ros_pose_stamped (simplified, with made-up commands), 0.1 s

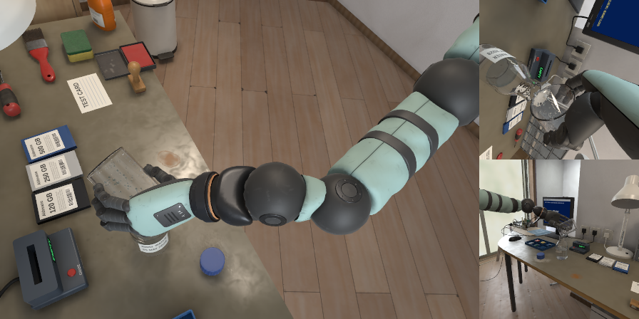R 723 -65 188, 21 -90 -37, 92 31 -24, 61, tips 15 11 124, 24 86 125, 5 87 126, -14 86 122, -35 78 109. Camera 748 211 653, -36 -45 -82, -87 48 12
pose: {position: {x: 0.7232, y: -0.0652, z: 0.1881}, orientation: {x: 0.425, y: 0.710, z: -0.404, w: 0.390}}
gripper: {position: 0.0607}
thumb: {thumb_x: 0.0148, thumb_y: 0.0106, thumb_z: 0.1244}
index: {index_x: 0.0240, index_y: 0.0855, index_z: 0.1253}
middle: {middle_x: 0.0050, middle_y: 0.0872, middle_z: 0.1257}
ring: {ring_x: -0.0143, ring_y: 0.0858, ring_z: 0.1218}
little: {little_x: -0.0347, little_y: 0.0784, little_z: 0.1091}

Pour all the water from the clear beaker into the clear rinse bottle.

pose: {position: {x: 0.7244, y: -0.0718, z: 0.1900}, orientation: {x: 0.458, y: 0.722, z: -0.392, w: 0.340}}
gripper: {position: 0.0462}
thumb: {thumb_x: 0.0179, thumb_y: 0.0487, thumb_z: 0.1154}
index: {index_x: 0.0220, index_y: 0.0646, index_z: 0.1233}
middle: {middle_x: 0.0050, middle_y: 0.0733, middle_z: 0.1239}
ring: {ring_x: -0.0143, ring_y: 0.0813, ring_z: 0.1217}
little: {little_x: -0.0346, little_y: 0.0789, little_z: 0.1091}
